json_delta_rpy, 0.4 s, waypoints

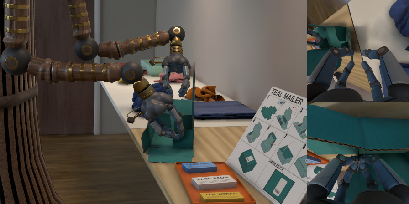R 619 -147 857, 60 12 -79, 47 75 47, 2, tips 0 -10 178, 12 2 178, 1 12 178, -10 0 177. L 575 243 942, 7 -49 -87, -72 57 -39, 41, tips 0 30 179, 30 0 179, 0 -30 179, -30 0 179. Base. Camera 738 -1822 1323, -12 97 -20, 99 13 3

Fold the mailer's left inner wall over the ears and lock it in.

{"right": {"position": {"x": -0.1, "y": 1.3, "z": -6.9}, "rotation": {"roll": 0.0, "pitch": 0.7, "yaw": 0.2}, "grip": 0.00, "thumb": {"thumb_x": 0.0, "thumb_y": 12.2, "thumb_z": -7.6}, "index": {"index_x": -19.9, "index_y": -2.1, "index_z": -12.1}, "middle": {"middle_x": -1.6, "middle_y": -20.2, "middle_z": -12.7}, "ring": {"ring_x": 18.0, "ring_y": 0.2, "ring_z": -11.0}}, "left": {"position": {"x": -0.5, "y": -30.8, "z": -43.8}, "rotation": {"roll": -11.5, "pitch": 2.3, "yaw": 0.0}, "thumb": {"thumb_x": 0.0, "thumb_y": 0.1, "thumb_z": 0.0}, "index": {"index_x": -0.1, "index_y": 0.1, "index_z": 0.0}, "middle": {"middle_x": -0.6, "middle_y": -0.6, "middle_z": 0.4}, "ring": {"ring_x": -0.5, "ring_y": -0.1, "ring_z": 0.7}}}
